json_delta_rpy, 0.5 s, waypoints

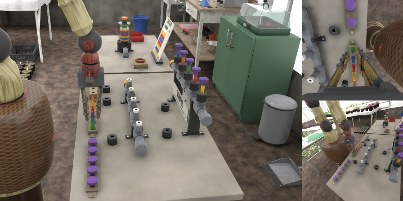R 360 -5 83, -1 0 -100, -100 -10 1, 26. Camera 505 -1079 697, 6 89 -46, 100 -5 4

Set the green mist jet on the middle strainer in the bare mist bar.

{"arm": {"position": {"x": -0.4, "y": -0.5, "z": -33.9}, "rotation": {"roll": -0.1, "pitch": 0.1, "yaw": 0.0}, "grip": 0.06}}
